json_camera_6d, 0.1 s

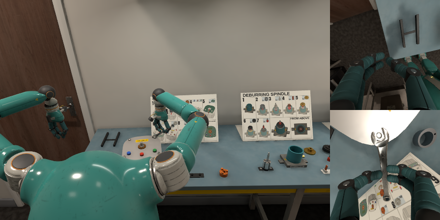R -12 126 1261, 8 88 47, -68 -30 67, 7, tips 0 -14 130, 12 11 131, -12 11 132. L -531 129 1114, 6 88 46, 94 11 -33, 3, tips 0 10 146, 12 -9 147, -12 -10 147. Base. Camera 828, -6 -89 -46
{"right": {"position": [-0.012, 0.126, 1.261], "rotation": [-0.726, 0.377, -0.575, -0.683, -0.296, 0.668], "gripper": 0.007, "thumb": [0.000, -0.014, 0.130], "index": [0.012, 0.011, 0.131], "middle": [-0.012, 0.011, 0.132]}, "left": {"position": [-0.531, 0.129, 1.114], "rotation": [0.342, -0.453, 0.823, 0.938, 0.108, -0.330], "gripper": 0.003, "thumb": [0.000, 0.010, 0.146], "index": [0.012, -0.009, 0.147], "middle": [-0.012, -0.010, 0.147]}, "base": [0.000, 0.000, 0.000]}

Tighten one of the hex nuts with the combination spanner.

{"right": {"position": [-0.005, 0.129, 1.254], "rotation": [-0.803, 0.338, -0.490, -0.590, -0.337, 0.734], "gripper": 0.000, "thumb": [0.000, -0.005, 0.125], "index": [0.012, 0.004, 0.128], "middle": [-0.012, 0.002, 0.127]}, "left": {"position": [-0.531, 0.129, 1.113], "rotation": [0.342, -0.454, 0.823, 0.938, 0.109, -0.330], "gripper": 0.002, "thumb": [0.000, 0.010, 0.146], "index": [0.012, -0.010, 0.146], "middle": [-0.012, -0.009, 0.147]}, "base": [0.000, 0.000, 0.000]}
